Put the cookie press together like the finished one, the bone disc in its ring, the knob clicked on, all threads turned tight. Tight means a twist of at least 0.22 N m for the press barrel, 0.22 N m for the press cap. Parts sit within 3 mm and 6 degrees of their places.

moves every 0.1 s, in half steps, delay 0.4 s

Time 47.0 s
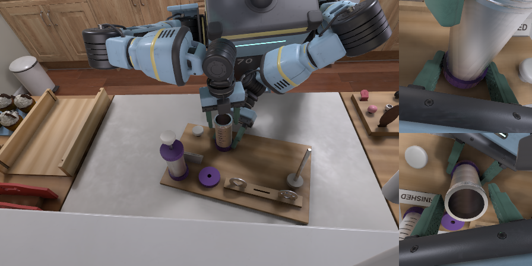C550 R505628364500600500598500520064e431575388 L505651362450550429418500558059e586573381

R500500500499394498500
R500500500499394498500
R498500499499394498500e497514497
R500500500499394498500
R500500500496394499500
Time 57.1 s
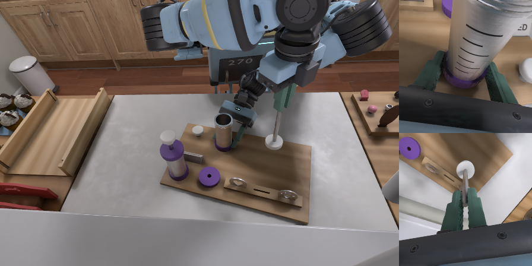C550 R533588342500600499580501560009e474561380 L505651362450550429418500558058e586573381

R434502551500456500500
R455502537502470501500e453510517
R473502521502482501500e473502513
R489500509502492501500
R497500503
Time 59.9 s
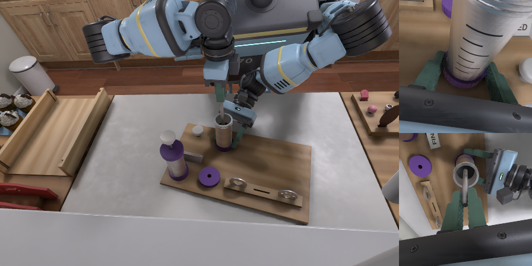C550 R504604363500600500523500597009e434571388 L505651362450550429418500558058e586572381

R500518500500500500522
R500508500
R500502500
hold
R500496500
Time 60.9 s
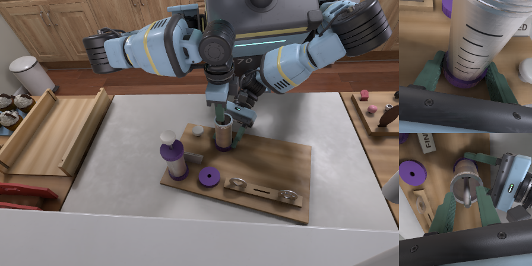C550 R504617363500600499523501597031e431577387 L505651362450550429418500558058e586572381

R422522447500492500500
R448560432500492500500
R485586426499492502500e505540483
R509600428499492502500e521536473
R517602430498492501500
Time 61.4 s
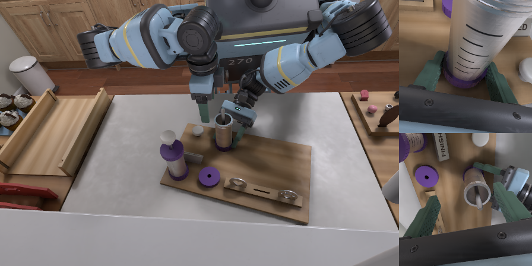C550 R493610360500600500516500599078e426576391 L505651362450550429418500558058e586572381

R517592438498492499500
R516578448500494500500
R514554462498496499500
R509534478
R503516490
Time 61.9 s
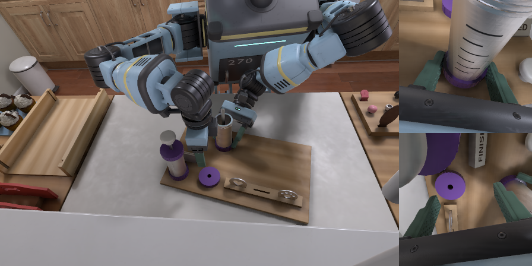C550 R490633340500600500508500600078e427587387 L505651362450550429418500558058e586572381

hold
hold
hold
R502500499e504474499
Re507450504 Le498498501
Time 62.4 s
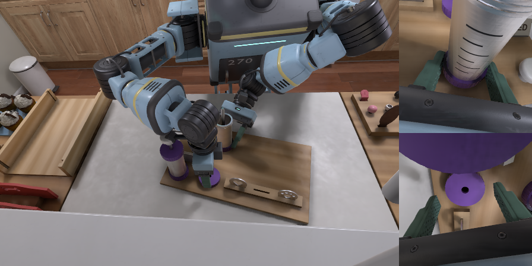C550 R492644333500600499506500600078e432594382 L505651362450550429418500557058e586572381

Re509446505
Re511448505
R500496500500498500500e515444507
R502498501e517448507
Re519454506
Re523450507
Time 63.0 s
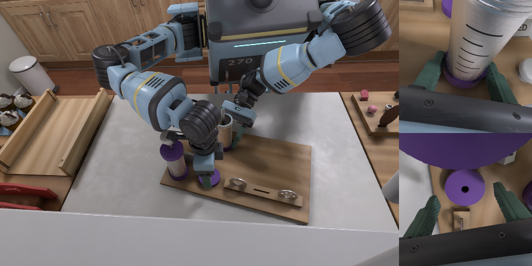C550 R492644333500600500506500600078e433586383 L505651362450550429418500557058e586572381

Re525450508
R502500501e529452509
Re533452510
Re535456509
R501498498e537456509
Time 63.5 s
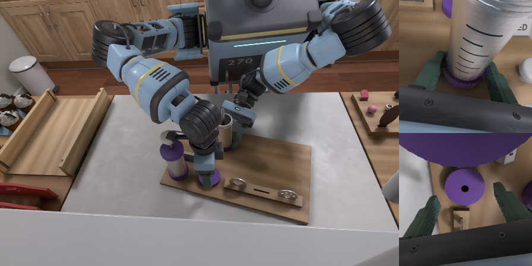C550 R492644333500600500505500600078e438571385 L505651362450550429418500558058e586572381

Re539460510
hold
hold
hold
R498508499
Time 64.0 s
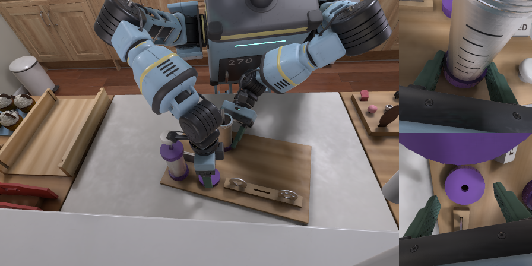C550 R492644333500600500505500600078e447559387 L505651362450550429418500558058e586572381

R498518499
R498530501e488522490
R499534502e481532486
R500528500e485528489
R500520500500500500472e490520493
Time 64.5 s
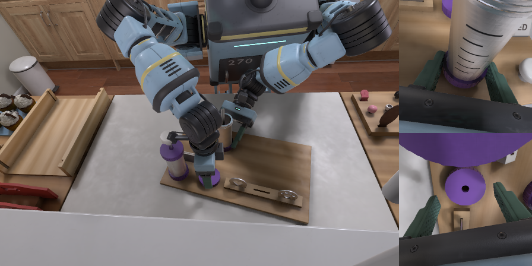C550 R492645333500600500505500600078e450557388 L505651362450550429418500558058e586572381

hold
R500502500
hold
R500498500500498500500
R500490500498488499500e487506502
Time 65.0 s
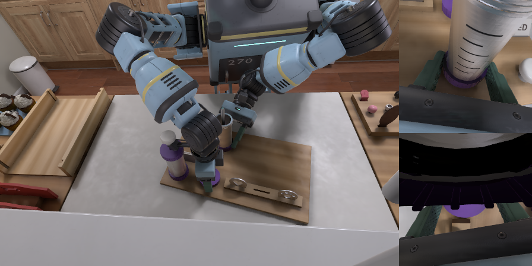C550 R492652333500600500505500600066e447563385 L505651362450550429418500558058e586572381

R500478500498472499500e474516503
R502454507500446500500e459530504
R503430511500424500500e452534508
R505412518498414499500e460518513
R508402523498410499500e478494516
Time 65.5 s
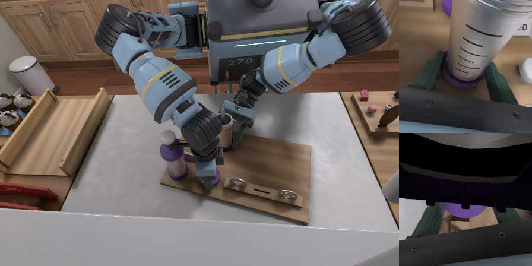C550 R492650333500600499498501600061e446564385 L505651362450550429418500558058e586572381

R511400526500408500500e493478517
R513402527500408500500e496480513
R515412534499408498500e494494506
R518424543499408498500
R521442556500408500500
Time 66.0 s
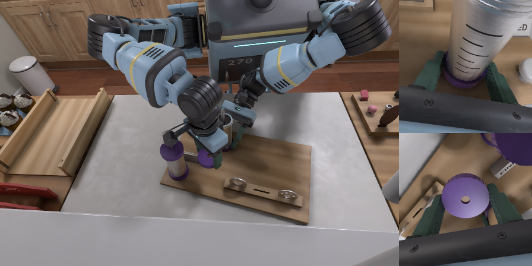C550 R494629338500600499431501572061e436568388 L505651362450550429418500557058e586572381

R526458566500408500500
R527474569498416499500e496494507
R526486566498430499500e496494505
R520494550501452498500e499496502
R514500529502470499500
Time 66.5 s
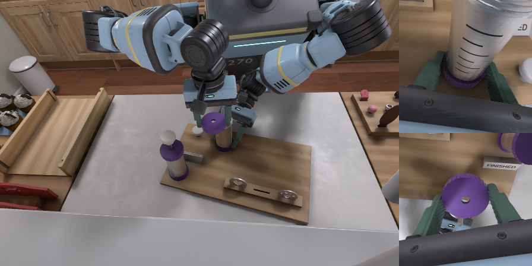C550 R499608350500600500400500493061e434565391 L505651362450550429418500558058e586572381

R507502512502486501500
hold
hold
hold
R501514502498500499500
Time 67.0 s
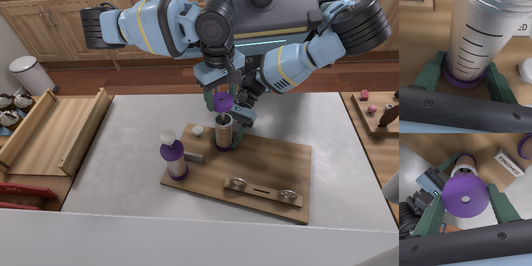C550 R504606363500600500416501446061e433564392 L505651362450550429418500558058e586572381

R501528502499500498500
R499540502506500495500
R498546499513500491500
R499540498514500490500
R499530498514500490500
R499520498
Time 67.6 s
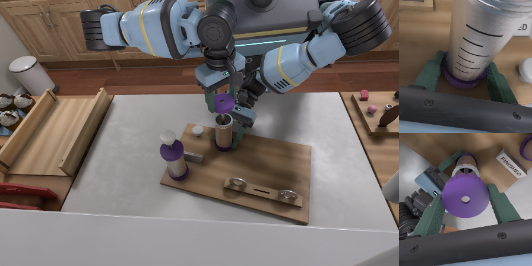C550 R505609363501600500416500446061e433566391 L505651362450550429418500558058e586572381

R498516499e498502501
R500512500
R500510500
R500510500
R501508502
